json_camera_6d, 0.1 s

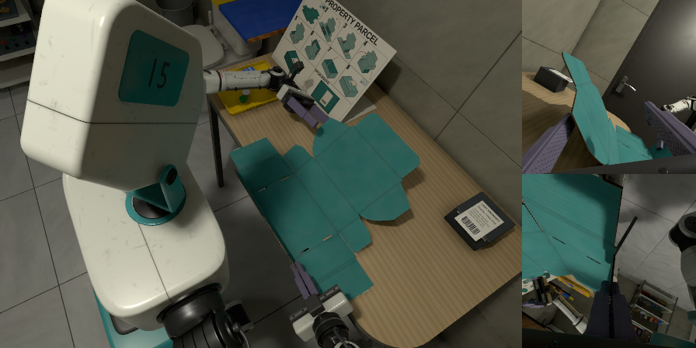R 93 240 849, -27 -45 85, -82 57 4, 2. L 188 -144 993, 55 68 -49, -65 -3 -76, 109. Base. Camera 891, 5 -53 -85
{"right": {"position": [0.093, 0.240, 0.849], "rotation": [0.498, 0.689, 0.526, -0.823, 0.566, 0.038], "gripper": 0.002}, "left": {"position": [0.188, -0.144, 0.993], "rotation": [0.532, -0.731, -0.427, -0.648, -0.026, -0.762], "gripper": 0.109}, "base": [0.000, 0.000, 0.000]}

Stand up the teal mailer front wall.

{"right": {"position": [0.099, 0.236, 0.850], "rotation": [0.367, 0.768, 0.526, -0.861, 0.495, -0.122], "gripper": 0.000}, "left": {"position": [0.205, -0.114, 0.978], "rotation": [0.530, -0.734, -0.425, -0.644, -0.023, -0.764], "gripper": 0.109}, "base": [0.000, 0.000, 0.000]}
